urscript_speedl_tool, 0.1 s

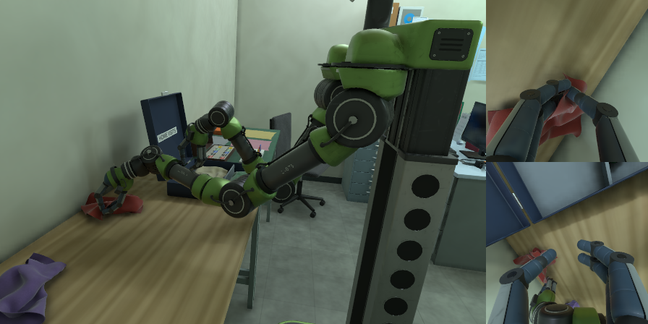R -185 364 1070, -27 96 5, 84 26 -48, 31, tips 0 -25 145, 12 24 146, -12 24 147. L -440 483 917, -46 89 -8, -85 -46 -25, 0, tips 0 6 145, 12 -3 146, -12 -2 147. Base. Camera 1356, 1 31 95, 100 -5 0

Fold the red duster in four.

speedl(in_tool([0.000, 0.000, 0.000, 0.00, 0.00, 0.00]), a=5) # right
rq_move(191) # right
set_thumb([0.000, 0.000, 0.000]) # right
set_index([0.000, 0.000, 0.000]) # right
set_middle([0.000, 0.000, 0.000]) # right
speedl(in_tool([0.060, 0.000, -0.059, 0.05, -0.16, 0.19]), a=5) # left
rq_move(255) # left
set_thumb([0.000, 0.000, 0.000]) # left
set_index([0.000, 0.000, 0.000]) # left
set_middle([0.000, 0.000, 0.000]) # left
set_base([0.000, 0.000, 0.00])
